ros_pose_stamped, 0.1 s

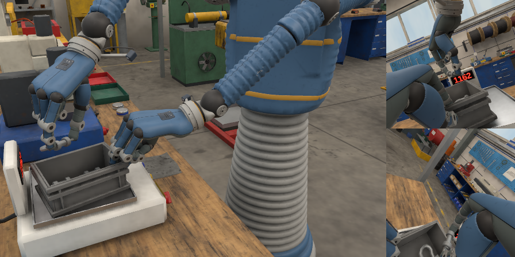R 922 -455 270, 13 -14 -98, 99 -7 14, 33, tips 27 35 198, 27 116 200, 11 72 102, -18 69 90. L 839 -337 174, 29 -50 -81, -70 46 -54, 0, tips 27 -60 198, 29 -94 201, 10 -70 120, -19 -65 106. Camera 1566 137 662, -86 -30 -42, -33 94 0
right_pose: {position: {x: 0.9219, y: -0.4551, z: 0.2698}, orientation: {x: 0.730, y: 0.677, z: 0.000, w: 0.098}}
right_gripper: {position: 0.0333}
right_thumb: {thumb_x: 0.0270, thumb_y: 0.0348, thumb_z: 0.1981}
right_index: {index_x: 0.0270, index_y: 0.1161, index_z: 0.1999}
right_middle: {middle_x: 0.0109, middle_y: 0.0719, middle_z: 0.1019}
right_ring: {ring_x: -0.0185, ring_y: 0.0686, ring_z: 0.0904}
left_pose: {position: {x: 0.8394, y: -0.3367, z: 0.1744}, orientation: {x: -0.418, y: 0.855, z: -0.305, w: 0.022}}
left_gripper: {position: 0.0000}
left_thumb: {thumb_x: 0.0268, thumb_y: -0.0598, thumb_z: 0.1981}
left_index: {index_x: 0.0292, index_y: -0.0941, index_z: 0.2006}
left_middle: {middle_x: 0.0103, middle_y: -0.0698, middle_z: 0.1196}
left_ring: {ring_x: -0.0186, ring_y: -0.0648, ring_z: 0.1062}

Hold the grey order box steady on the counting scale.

right_pose: {position: {x: 0.9041, y: -0.4319, z: 0.2557}, orientation: {x: 0.730, y: 0.677, z: -0.001, w: 0.098}}
right_gripper: {position: 0.0182}
right_thumb: {thumb_x: 0.0287, thumb_y: 0.0689, thumb_z: 0.1900}
right_index: {index_x: 0.0316, index_y: 0.0825, index_z: 0.1918}
right_middle: {middle_x: 0.0109, middle_y: 0.0713, middle_z: 0.1023}
right_ring: {ring_x: -0.0184, ring_y: 0.0678, ring_z: 0.0907}
left_pose: {position: {x: 0.8391, y: -0.3366, z: 0.1749}, orientation: {x: -0.417, y: 0.855, z: -0.307, w: 0.021}}
left_thumb: {thumb_x: 0.0268, thumb_y: -0.0638, thumb_z: 0.1961}
left_index: {index_x: 0.0302, index_y: -0.0871, index_z: 0.1986}
left_middle: {middle_x: 0.0108, middle_y: -0.0697, middle_z: 0.1197}
left_ring: {ring_x: -0.0186, ring_y: -0.0646, ring_z: 0.1060}
